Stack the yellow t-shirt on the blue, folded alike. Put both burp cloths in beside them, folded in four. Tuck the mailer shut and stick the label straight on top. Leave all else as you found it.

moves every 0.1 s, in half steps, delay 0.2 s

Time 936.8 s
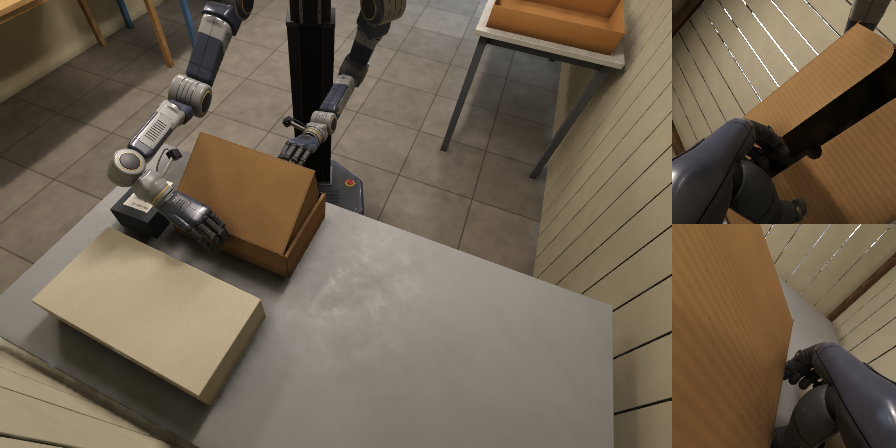C554 R431693375524597489588474460058t515510625i520582625m504584625r488584621l473587610e409655463 L473691426467553422520585549057t515488625i521419625m504412625r488418622l472416609e524686551

L510490519508500497500m500504500
L510492519508500497500m500505500
L510490519508500497500
Ri501502500 L510490519508500497500m500502500
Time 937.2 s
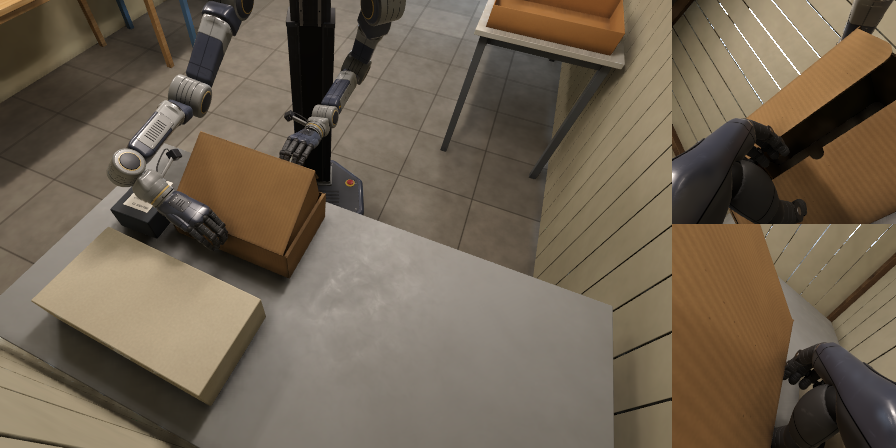C554 R431693376524597490588474460059t515510625i520583625m504584625r488584621l473587610e409655463 L474689430468557424521582553056t515488625i521419625m504415625r488418622l472416609e527685554

L508492512
Lm500501500
hold
Lt500502500i500498500m500499500r500498500l500498500
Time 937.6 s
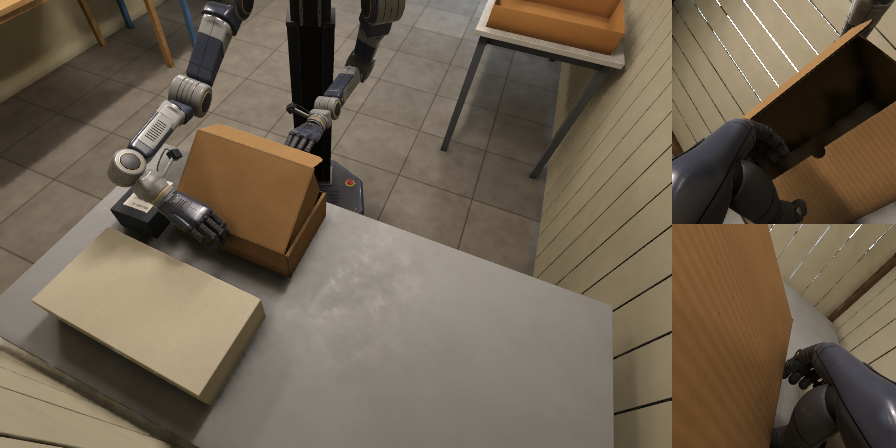C554 R431693376524597490588474460059t515510625i521584625m504584625r488584621l473587610e409656463 L476688433469561427523579557054t515488625i521419625m504418625r488418622l472416609e529685555

L506494511504500498500t500504500i500496500m500496500r500496500l500497501
L511486523507502495500
L513480530510502495500l500498500
L514480529510502495500
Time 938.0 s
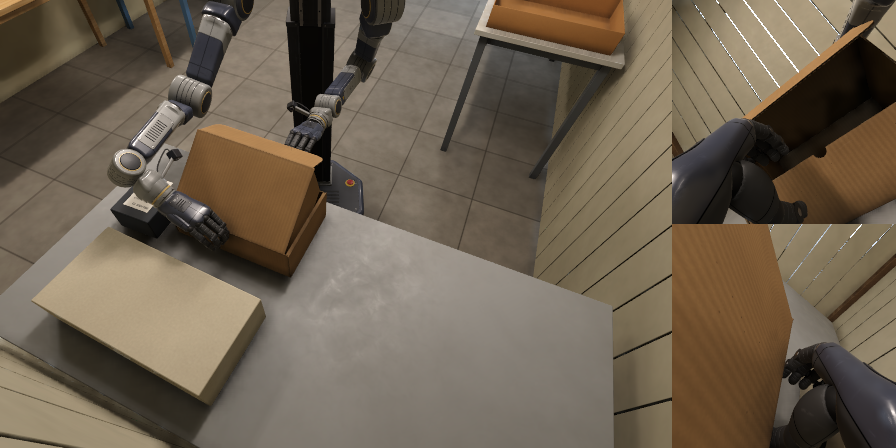C554 R431693376524597490588474460060t515510625i521584625m504584625r488584621l473587610e409656463 L477687435470564429524577559060t515491625i521416625m504415625r487415622l472413610e532685556

L510470519511500494500
L505454510514500494500
L503446503514500494500
L500444503515500495500
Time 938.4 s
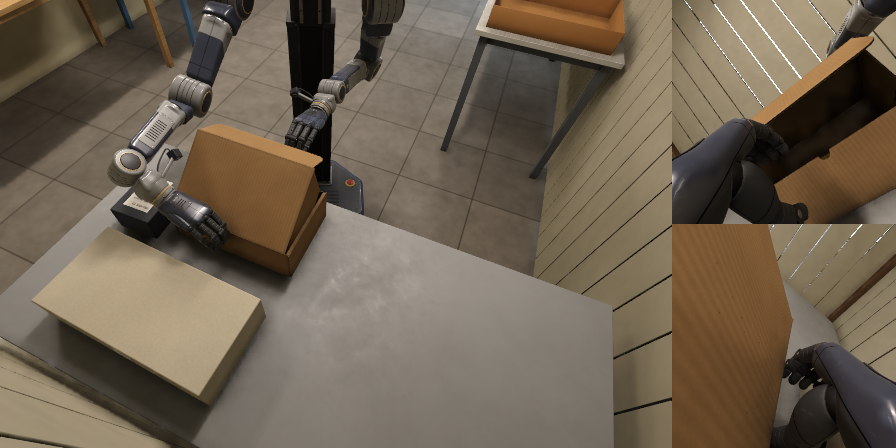C554 R431693376524597490588474460060t515510625i521584625m504584625r488584621l473587610e409656463 L479680439472571435528570566062t515492625i521415625m504415625r487414621l472412609e536686555

L500444503517500493500
L502446504515500492500
L500452497514500494500
L495456488512500495500
